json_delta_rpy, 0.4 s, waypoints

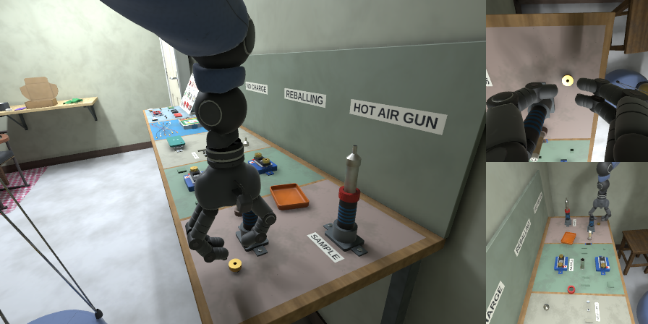R 615 -514 50, 0 0 -100, -98 19 0, 29, tips 0 -26 159, 15 25 160, -15 25 161. Base. Camera 465 -853 383, 43 81 -39, 87 -49 -6

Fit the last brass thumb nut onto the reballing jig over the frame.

{"arm": {"position": {"x": -2.2, "y": -0.8, "z": -38.4}, "thumb": {"thumb_x": 0.0, "thumb_y": 0.1, "thumb_z": 0.0}, "index": {"index_x": 0.0, "index_y": 0.5, "index_z": -0.1}, "middle": {"middle_x": 0.0, "middle_y": 0.3, "middle_z": 0.2}}, "base": {"forward": -0.1, "left": 0.0, "turn_left": 0.0}}
